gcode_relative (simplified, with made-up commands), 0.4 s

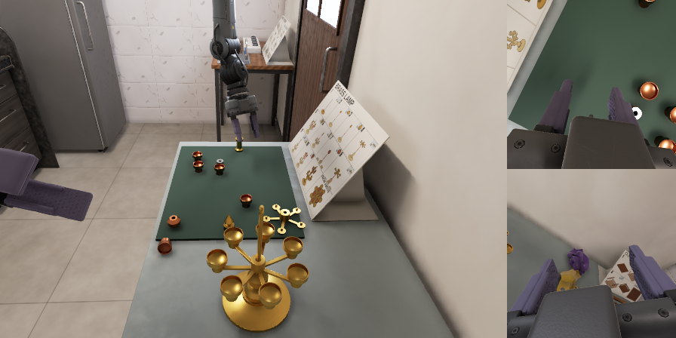R 398 -170 430, 89 42 -17, 38 -48 79, 94. L 168 522 120, 44 -23 -87, -61 -78 -10, 48. Base. Camera 651 -263 597, -42 72 -55, 85 52 3

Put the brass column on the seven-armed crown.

T2 G91 G1 X-77.0 Y50.7 Z-11.3 A-6.6 B-3.3 C13.2 S48.3
